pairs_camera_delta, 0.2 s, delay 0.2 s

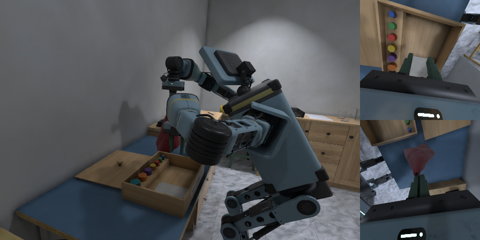R -41 -90 972, -6 97 25, -94 -14 32, 3. L -14 129 773, -6 97 26, 94 14 -32, 36. Base. Camera 462, 5 -97 -25

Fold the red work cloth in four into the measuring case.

R: position x=+0 y=+0 z=+0 rotation rx=+0.0 ry=+0.0 rz=+0.1 grip=+2 | L: position x=+0 y=+0 z=+0 | base forward=+0 left=+0 turn_left=+0.0
